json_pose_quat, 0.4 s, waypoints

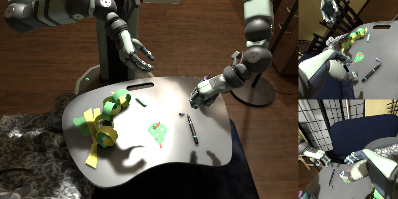R 484 109 442, 15 81 -57, 97 -22 -5, 28, tips 13 19 104, 20 60 106, 5 60 105, -9 34 55. L 559 269 349, 3 -5 -100, -10 99 -5, 28, tips 13 -19 105, 20 -60 106, 5 -59 105, -9 -34 55. Camera 1044 38 932, -65 9 -75, 6 100 7
{"right": {"position": [0.484, 0.109, 0.442], "rotation": [0.309, -0.699, -0.544, -0.348], "gripper": 0.028, "thumb": [0.013, 0.019, 0.104], "index": [0.020, 0.060, 0.106], "middle": [0.005, 0.060, 0.105], "ring": [-0.009, 0.034, 0.055]}, "left": {"position": [0.559, 0.269, 0.349], "rotation": [0.015, -0.050, 0.998, -0.025], "gripper": 0.028, "thumb": [0.013, -0.019, 0.105], "index": [0.020, -0.060, 0.106], "middle": [0.005, -0.059, 0.105], "ring": [-0.009, -0.034, 0.055]}}

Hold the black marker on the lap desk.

{"right": {"position": [0.464, 0.100, 0.356], "rotation": [0.142, -0.823, -0.504, -0.220], "index": [0.021, 0.060, 0.106]}, "left": {"position": [0.565, 0.264, 0.256], "rotation": [0.005, -0.050, 0.998, -0.027], "gripper": 0.029, "index": [0.020, -0.060, 0.105]}}
